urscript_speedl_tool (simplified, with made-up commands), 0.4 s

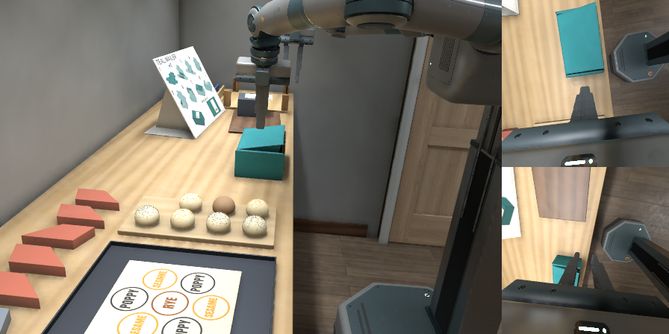R 151 267 1483, -2 98 -21, 100 0 -8, 30. L 42 312 1080, 1 98 21, 100 1 -9, 0. Base. Camera 489, 2 37 93, 100 -5 0

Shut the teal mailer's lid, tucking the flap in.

right: speedl(in_tool([0.000, 0.000, 0.000, 0.00, 0.00, 0.00]), a=5)
right: rq_move(196)
left: speedl(in_tool([0.138, 0.051, 0.062, 0.03, -0.28, 0.00]), a=5)
left: rq_move(254)
set_base([0.000, 0.000, 0.000])
